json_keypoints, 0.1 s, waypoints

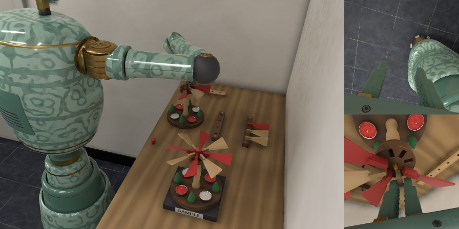R 460 -336 981, 39 -17 -91, 42 91 1, 9. L 125 380 799, 0 0 -100, 33 -95 0, 44. Base. Camera -535 -897 1631, 67 45 -59, 55 -83 0
{"right": {"points": [413.3, -315.6, 1089.7, 453.7, -349.3, 980.8, 466.1, -322.5, 981.1]}, "left": {"points": [124.3, 379.3, 919.5, 135.0, 349.4, 799.5, 114.3, 409.6, 799.5]}, "base": [0.0, 0.0, 0.000]}

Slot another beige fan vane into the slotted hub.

{"right": {"points": [413.2, -315.6, 1088.7, 453.6, -349.5, 979.8, 466.0, -322.5, 980.1]}, "left": {"points": [124.1, 379.0, 920.3, 134.8, 349.1, 800.3, 114.6, 409.5, 800.3]}, "base": [0.0, -0.2, 0.000]}
